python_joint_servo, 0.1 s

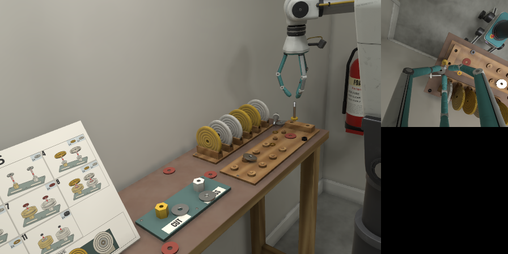R joints 46 72 -54 115 76 -89 -51, 477 -420 122, 0 0 -100, 0 100 0, 23, tips 0 -18 199, 16 9 200, -16 9 200. Torso joints 482. Base. Camera -159 565 515, 72 -57 -39, -65 -75 -10
arm.servo_j([0.808, 1.257, -0.946, 2.001, 1.324, -1.559, -0.897])
arm.gripper.move(0.023)
arm.move_thumb(0.000, -0.018, 0.199)
arm.move_index(0.016, 0.009, 0.200)
arm.move_middle(-0.016, 0.009, 0.200)
torso.move(0.482)
base.move(0.000, 0.000, 0.000)

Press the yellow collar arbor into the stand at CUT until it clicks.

arm.servo_j([0.760, 1.239, -0.973, 1.976, 1.274, -1.500, -0.900])
arm.move_thumb(0.000, -0.018, 0.200)
